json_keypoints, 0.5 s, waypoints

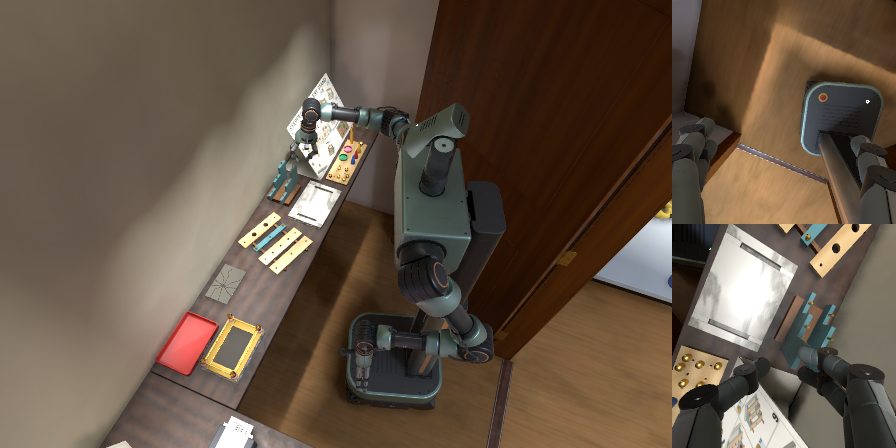R 477 -492 216, 18 11 -98, 96 17 20, 26, tips 0 -22 146, 12 21 147, -12 21 147. L 186 281 7, 0 9 -100, 3 -100 -9, 126, tips 0 75 145, 12 -74 147, -12 -74 147. Base. Camera 253 769 1513, 4 -59 -81, -100 -8 1
{"right": {"points": [454.9, -504.5, 333.3, 455.0, -495.7, 211.4, 499.1, -487.9, 220.6], "thumb": [0.0, -22.0, 145.6], "index": [11.5, 20.8, 146.9], "middle": [-11.5, 20.8, 146.9]}, "left": {"points": [185.8, 269.6, 126.6, 187.8, 208.1, 0.3, 183.8, 353.5, 13.9], "thumb": [0.0, 75.1, 145.4], "index": [11.5, -74.1, 146.5], "middle": [-11.5, -74.1, 146.5]}, "base": [0.0, 0.0, 0.000]}

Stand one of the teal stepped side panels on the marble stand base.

{"right": {"points": [533.1, -457.5, 242.9, 518.3, -451.9, 121.8, 561.5, -467.6, 124.5], "thumb": [0.0, -22.5, 145.8], "index": [11.5, 21.1, 147.0], "middle": [-11.5, 21.1, 147.0]}, "left": {"points": [186.8, 270.2, 126.2, 188.7, 208.6, 0.0, 184.8, 354.0, 13.5]}, "base": [0.1, 0.0, 0.000]}
